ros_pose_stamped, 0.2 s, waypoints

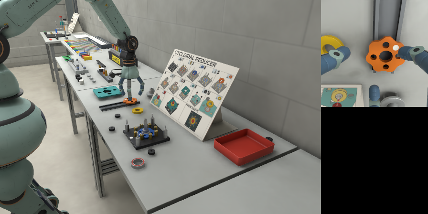R 525 -25 858, 0 -1 -100, 68 73 -1, 78, tips 0 -47 146, 40 23 147, -40 23 146. Base. Camera -131 -946 1305, 62 67 -42, 73 -68 0
pose: {position: {x: 0.5253, y: -0.0252, z: 0.8579}, orientation: {x: 0.367, y: 0.930, z: -0.005, w: 0.002}}
gripper: {position: 0.0775}
thumb: {thumb_x: 0.0000, thumb_y: -0.0471, thumb_z: 0.1463}
index: {index_x: 0.0404, index_y: 0.0232, index_z: 0.1466}
middle: {middle_x: -0.0404, middle_y: 0.0230, middle_z: 0.1465}
base: {forward: 0.0000, left: 0.0000, turn_left: 0.000}

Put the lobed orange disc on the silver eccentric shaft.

pose: {position: {x: 0.5354, y: -0.0071, z: 0.8479}, orientation: {x: 0.387, y: 0.922, z: -0.001, w: 0.004}}
gripper: {position: 0.0779}
thumb: {thumb_x: 0.0000, thumb_y: -0.0476, thumb_z: 0.1464}
index: {index_x: 0.0405, index_y: 0.0238, index_z: 0.1463}
middle: {middle_x: -0.0408, middle_y: 0.0231, middle_z: 0.1465}
base: {forward: 0.0001, left: -0.0002, turn_left: 0.000}
